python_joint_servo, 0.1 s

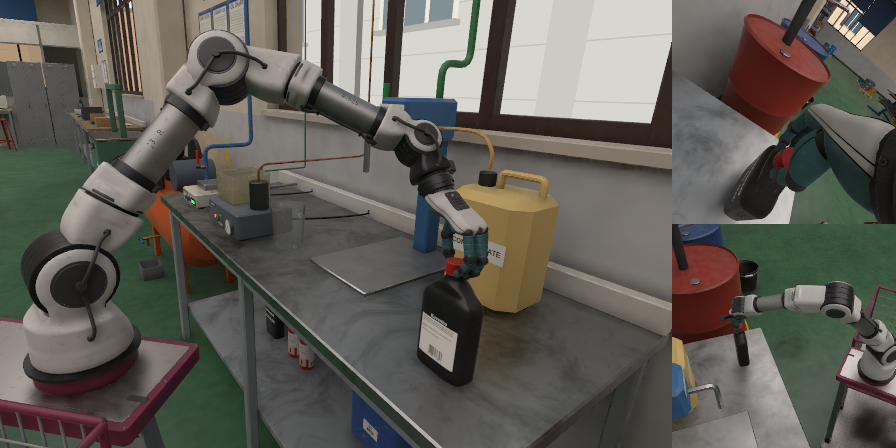R joints 37 36 -42 88 -13 47 73, 456 -737 215, 0 -1 -100, -71 -71 0, 25, tips 16 26 124, 23 62 124, 3 71 125, -13 62 121. Camera -250 -627 508, 94 16 -31, 18 -98 3
arm.servo_j([0.652, 0.633, -0.736, 1.534, -0.229, 0.817, 1.271])
arm.gripper.move(0.025)
arm.move_thumb(0.016, 0.026, 0.124)
arm.move_index(0.023, 0.062, 0.124)
arm.move_middle(0.003, 0.071, 0.125)
arm.move_ring(-0.013, 0.062, 0.121)

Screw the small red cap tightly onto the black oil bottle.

arm.servo_j([0.642, 0.706, -0.772, 1.465, -0.185, 0.945, 1.393])
arm.gripper.move(0.011)
arm.move_thumb(0.019, 0.063, 0.108)
arm.move_index(0.021, 0.043, 0.117)
arm.move_middle(0.004, 0.058, 0.121)
arm.move_ring(-0.012, 0.057, 0.119)
